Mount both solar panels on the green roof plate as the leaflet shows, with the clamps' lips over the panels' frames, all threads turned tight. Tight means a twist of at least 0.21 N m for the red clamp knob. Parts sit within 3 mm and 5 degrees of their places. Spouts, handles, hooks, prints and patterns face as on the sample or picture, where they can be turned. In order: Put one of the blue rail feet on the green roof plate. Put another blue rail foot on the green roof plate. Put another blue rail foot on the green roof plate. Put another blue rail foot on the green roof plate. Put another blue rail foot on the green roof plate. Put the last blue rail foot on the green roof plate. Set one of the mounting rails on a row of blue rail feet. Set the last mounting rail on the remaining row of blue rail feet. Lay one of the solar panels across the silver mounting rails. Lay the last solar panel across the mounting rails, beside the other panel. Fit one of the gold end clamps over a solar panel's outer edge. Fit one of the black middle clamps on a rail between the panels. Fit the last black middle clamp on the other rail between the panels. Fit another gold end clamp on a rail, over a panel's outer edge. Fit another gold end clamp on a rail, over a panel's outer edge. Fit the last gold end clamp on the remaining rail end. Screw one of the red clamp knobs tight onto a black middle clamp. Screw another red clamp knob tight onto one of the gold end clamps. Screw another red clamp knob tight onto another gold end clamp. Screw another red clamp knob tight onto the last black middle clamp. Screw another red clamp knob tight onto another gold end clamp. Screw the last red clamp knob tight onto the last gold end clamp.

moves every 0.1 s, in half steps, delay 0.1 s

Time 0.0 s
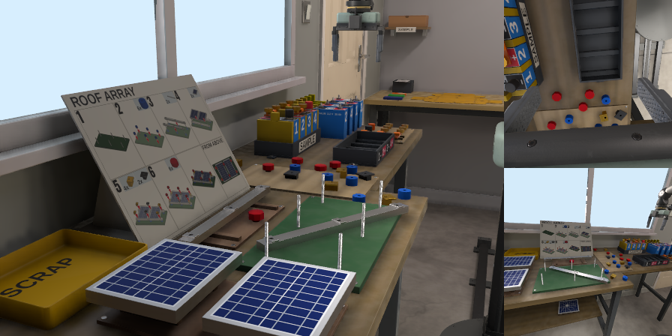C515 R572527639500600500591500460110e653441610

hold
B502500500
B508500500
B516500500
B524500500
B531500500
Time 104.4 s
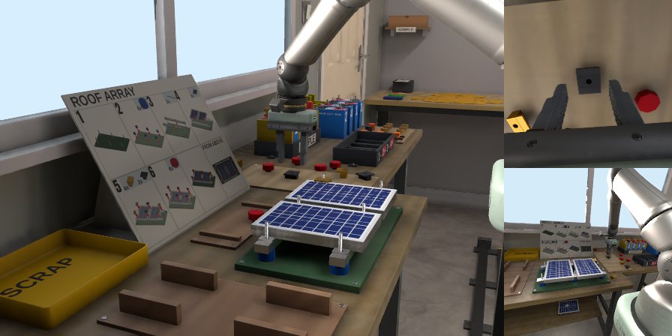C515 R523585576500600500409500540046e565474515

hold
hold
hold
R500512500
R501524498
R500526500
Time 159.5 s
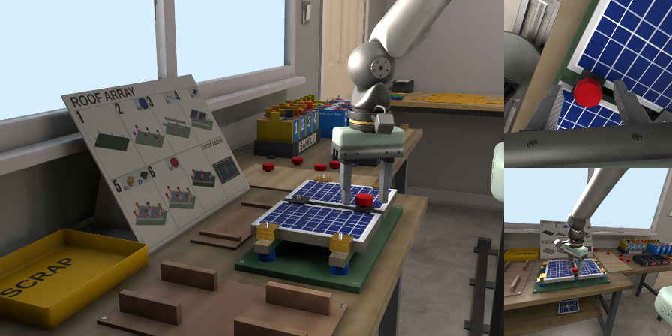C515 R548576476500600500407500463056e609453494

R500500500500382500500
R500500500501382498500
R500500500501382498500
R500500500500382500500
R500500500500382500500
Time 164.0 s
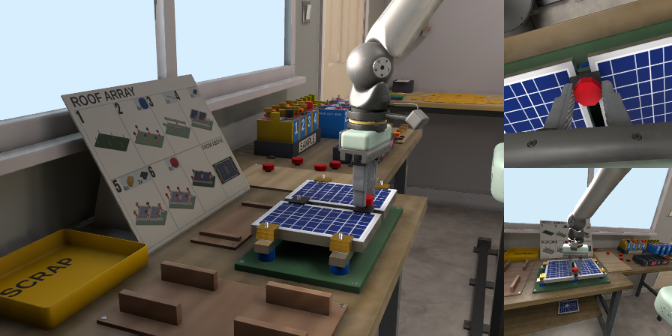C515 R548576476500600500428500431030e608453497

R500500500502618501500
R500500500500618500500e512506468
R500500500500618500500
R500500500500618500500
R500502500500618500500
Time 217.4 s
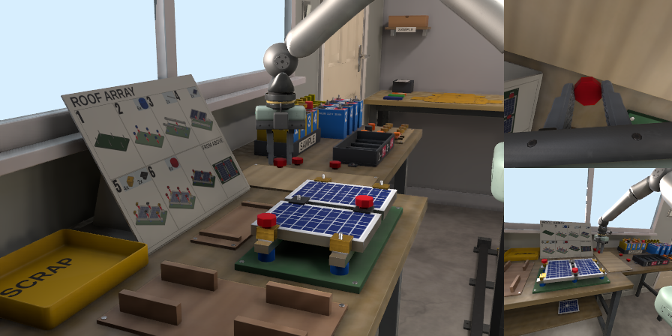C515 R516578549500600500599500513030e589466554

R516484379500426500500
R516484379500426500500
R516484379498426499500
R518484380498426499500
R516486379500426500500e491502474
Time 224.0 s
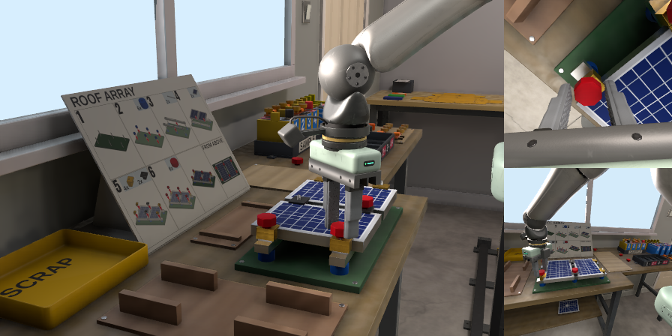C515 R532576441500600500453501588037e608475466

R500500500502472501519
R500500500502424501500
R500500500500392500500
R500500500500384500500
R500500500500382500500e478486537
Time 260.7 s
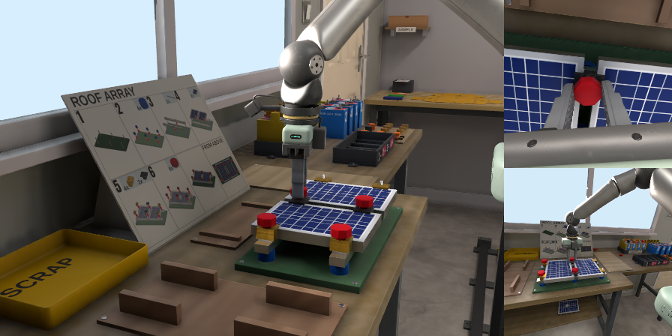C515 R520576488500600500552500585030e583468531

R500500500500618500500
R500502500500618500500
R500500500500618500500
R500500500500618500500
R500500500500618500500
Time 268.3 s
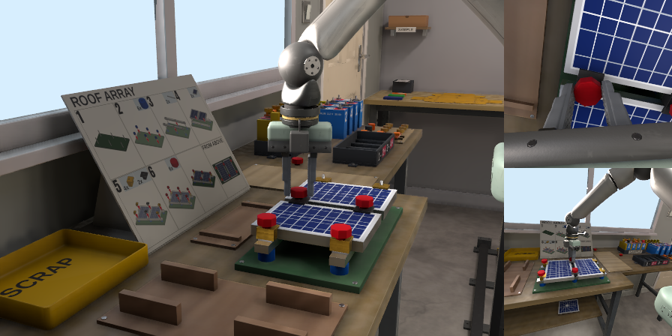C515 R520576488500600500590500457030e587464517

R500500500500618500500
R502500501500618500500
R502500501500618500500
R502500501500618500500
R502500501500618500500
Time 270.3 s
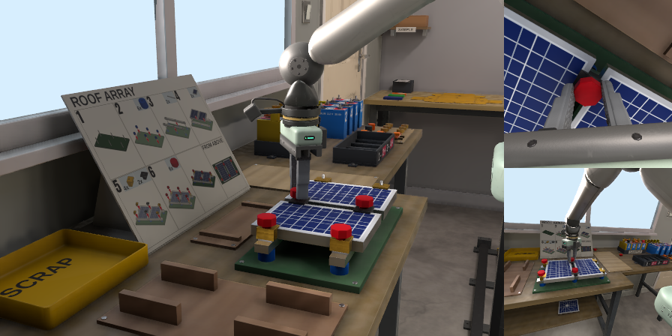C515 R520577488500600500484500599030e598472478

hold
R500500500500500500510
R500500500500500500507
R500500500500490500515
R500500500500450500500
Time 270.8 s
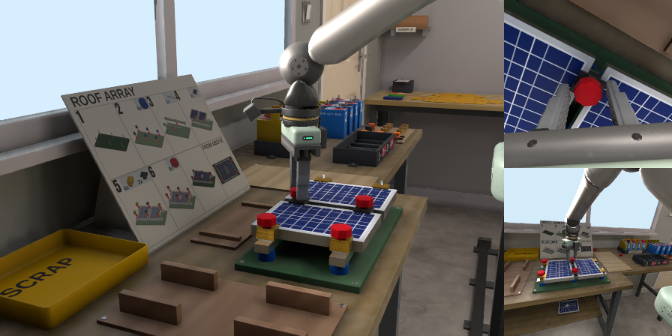C515 R520577488500600500484500599037e598472479

R500500500500406500500
R500500500500386500500e489478543
R500500500500382500500
R500498500500382500500
R500500500500382500500
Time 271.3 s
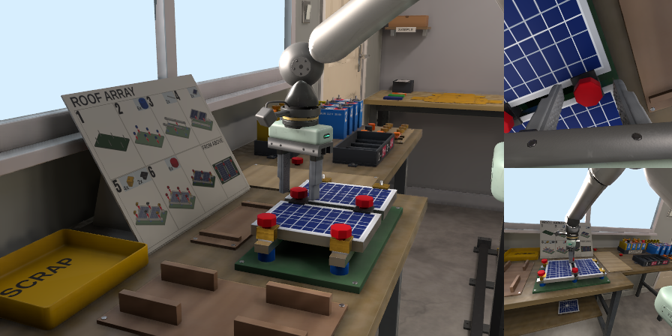C515 R520577488500600500412500547056e595467489

R502500501500382500500
R500500500500382500500
R500500500500382500500
R500500500501382498500
R500500500500382500500
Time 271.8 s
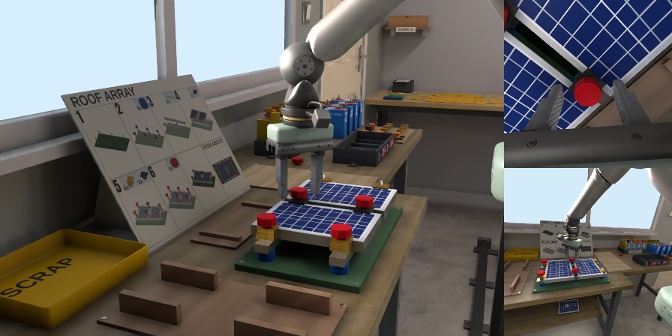C515 R520577488500600500419500441056e593464499

R500500500500382500500
R502500501500382500500
R500500500500382500500
R499500502500382500500e488500545
R500500500500382500500
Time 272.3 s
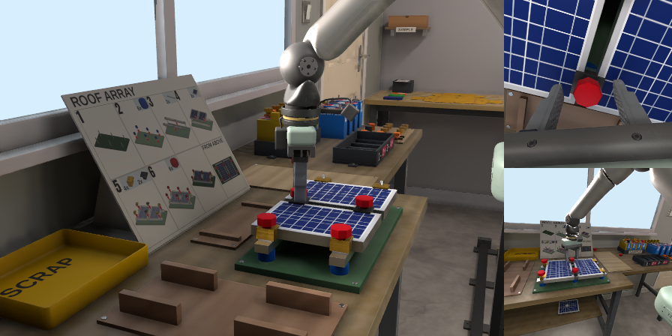C515 R521577488500600500519500402056e590463509

R500500500500382500500
R501500498500382500500
R500500500500382500500
R500500500500382500500
R500500500500384500500
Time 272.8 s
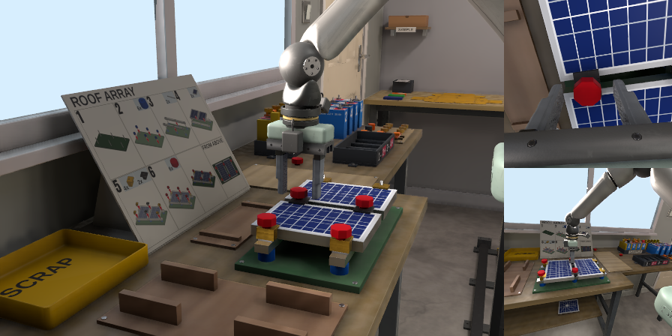C515 R521577488500600500597500474056e587464519

R500500500500382500500
R500500500500382500500
R500502500500382500500
R500500500500382500500e487516542
R499500502500382500500
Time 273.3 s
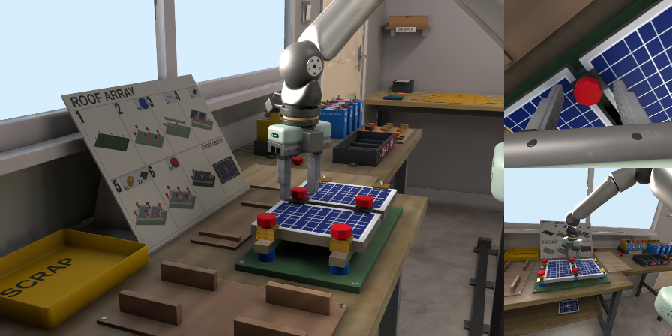C515 R521577488500600500556500583056e583467530

R499500502500382500500
R500500500500390500460
R501500498500432500460
R500500500500476500460
R500500500500498500490
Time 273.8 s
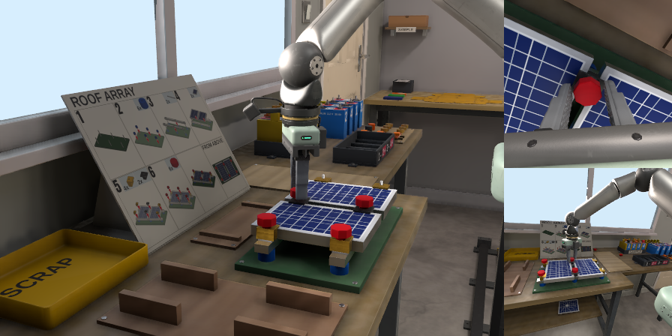C515 R520576488500600500485500599031e581471536

R500500500500510500490
R500502500500550500490
R500502500500594500500
R500502500500614500500
R500502500500618500500
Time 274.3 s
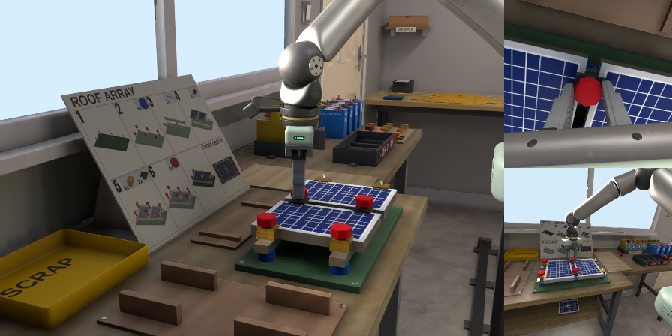C515 R520577488500600500532500595030e583468531

R500502500500618500500e510486467
R500502500500618500500
R500502500500620500500
R500502500500620500500
R500502500502618501500
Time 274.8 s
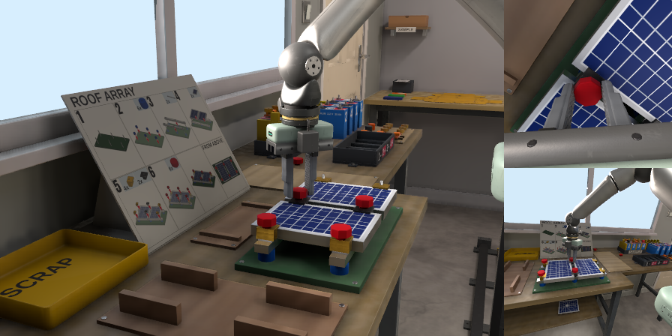C515 R520577488500600500599500512030e586465521

R500502500502618501500
R500502500500618500500
R500502500500618500500
R500502500500618500500
R500502500500618500500e510500467
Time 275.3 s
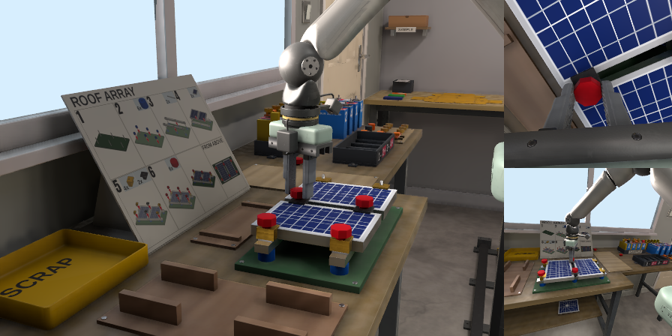C515 R520577488500600500554500416030e589463510

R500502500500618500500
R500502500500618500500
R500502500500618500500
R500502500500618500500
R500502500500618500500
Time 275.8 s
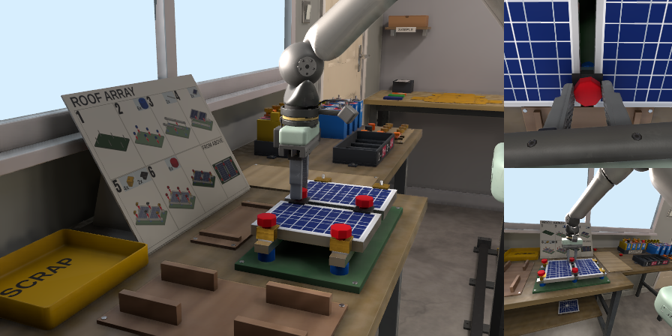C515 R520577488500600500448500415030e592464500

R500502500500618500500
R500502500500618500500
R500502500500618500500
R500502500500618500500e508510467
R500502500500618500500
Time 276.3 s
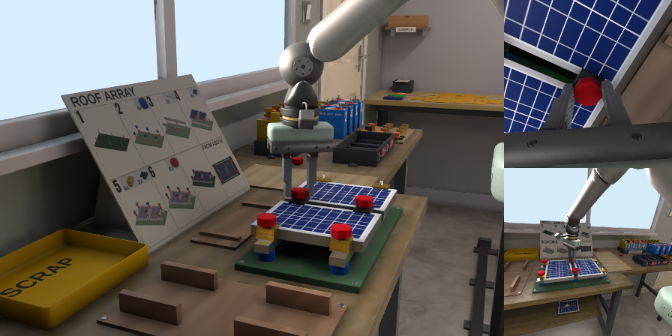C515 R520577488500600500400500510030e595467490

R500502500500618500500
R500502500501618498500
R500502500501620498500
R500502500502612501500
R500502500502570501500
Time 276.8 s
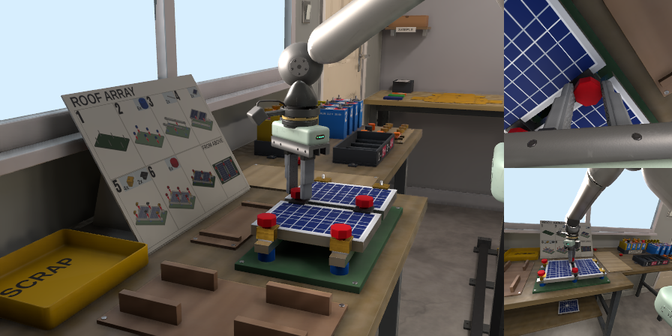C515 R520577488500600500464500593031e598472480

R502502501500526500500
hold
hold
R502500501500502500515
hold
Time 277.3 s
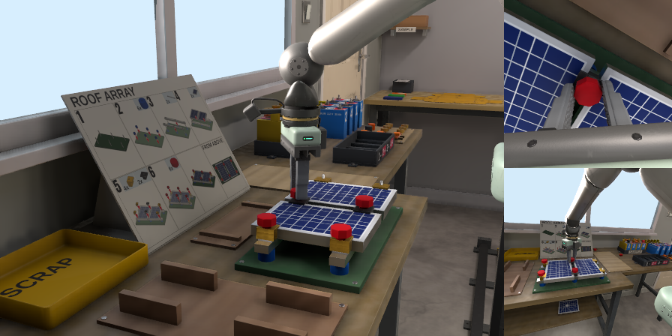C515 R520577488500600500484500599038e598472479

R500500500
hold
R500494500
R500482500
R500466506500494500500
R502450515500486500500
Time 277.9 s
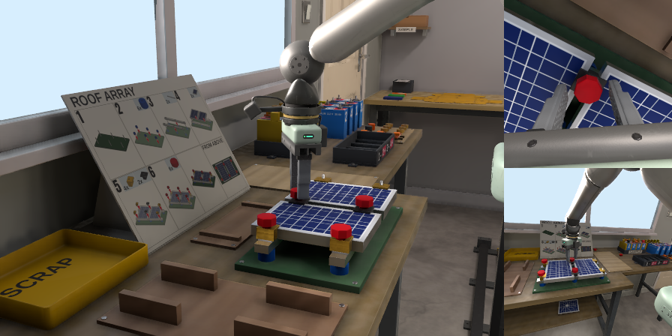C515 R520574488500600500484500599046e599470479

R504456535501468498500
R507476561501444498500
R506496581500426500500
R509506595500416500500
R509510599500410500500
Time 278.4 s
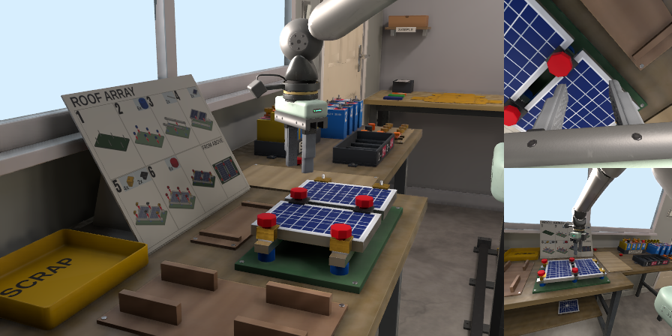C515 R522567504500600500441500580046e598462492

R509512599500410500500
R510512597500410500500
R508512597500408500500
R509512599501410498500
R509512599500410500500
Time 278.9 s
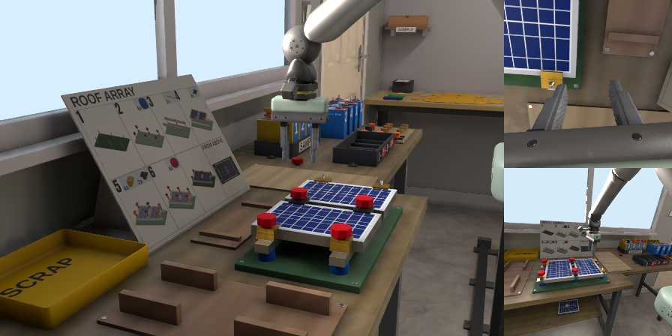C515 R524570531500600500400500508046e594459512

R509512599500408500500
R509512599500408500500e494500582
R508512597500410500500e496504582
R507512599500410500500e497506579
R509512599500410500500e497510577
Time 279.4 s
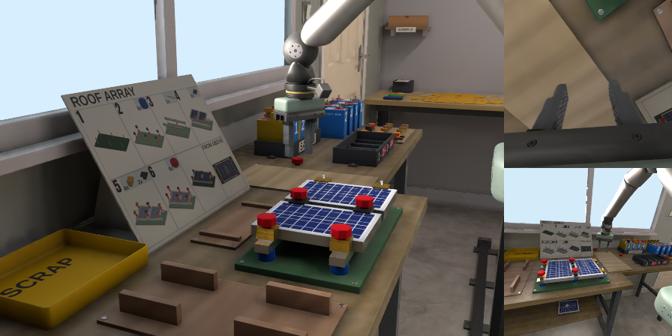C515 R526574558500600500429500430046e592459534

R509512599500410500500e501512578
R509512599502410501500e503514578
R510512597502410501500
R510512597500408500500
R509512599500408500500
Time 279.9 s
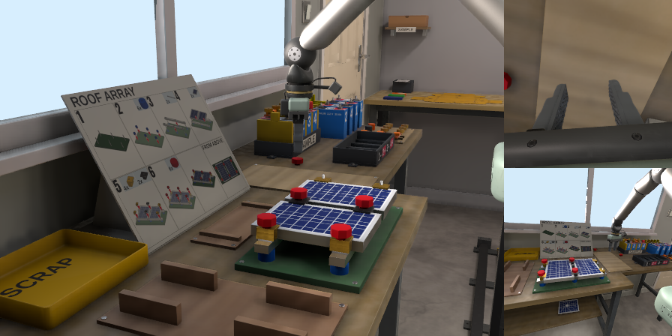C515 R528577585500600500507500400046e592464556

R509514599500410500500
R508512597500410500500
R509516586500420500500
R508524569502436501500
R505526545502456501500
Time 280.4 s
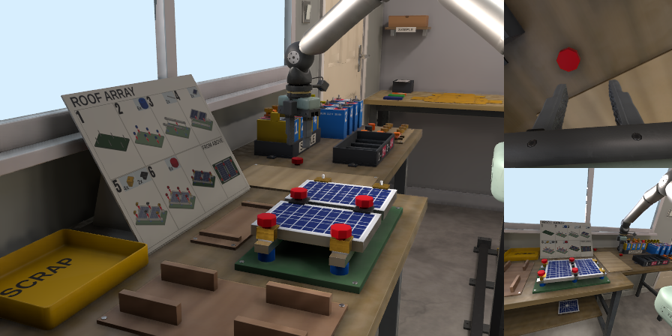C515 R530581611500600500577500436046e595472575

R502522521500478500500
R500514506
R500508500
hold
hold
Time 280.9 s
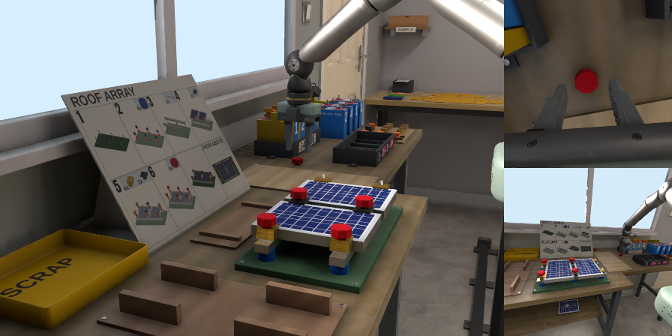C515 R530585615500600500585500448046e594475578

R498510499
R498520501
R498528501
R500530500
R500526500
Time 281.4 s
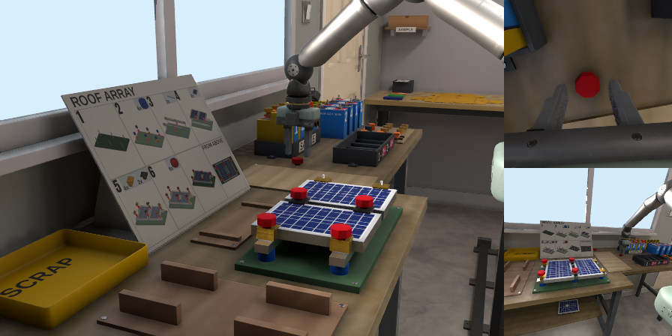C515 R530590615500600500585500448046e593478579

R500514500
hold
hold
R500500500500500500460
R500500500500500500460
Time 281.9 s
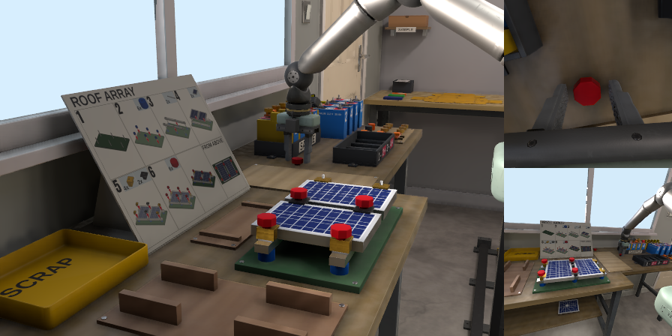C515 R530593615500600500585500448044e592479579

R500500500500500500469
hold
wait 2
R500488500500498500500
R500476494500496500500
R501464475500482500500
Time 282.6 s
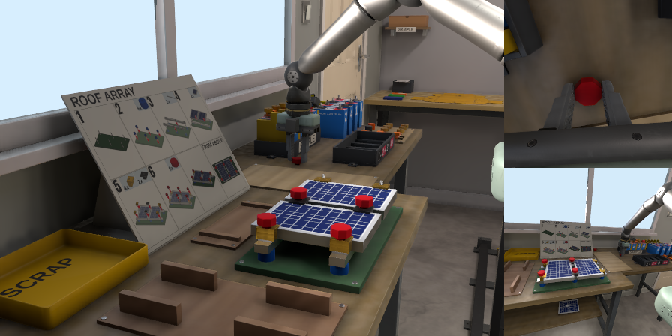C515 R530591615500600500586500449030e593478578

R502458453500464500500
R504462424500442500500
R505474401500424500500
R504480390500416500500
R505480389500414500500
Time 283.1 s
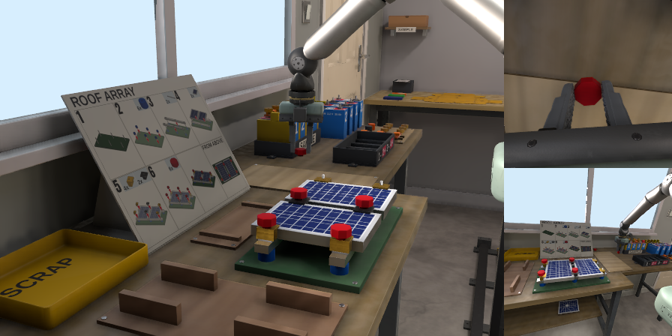C515 R531582596500600500600500496030e598466571

R505480387500414500500
R505482387501414498500
R505482387499414498500
R505480387498414499500e512482483
R507480389500414500500e509486484
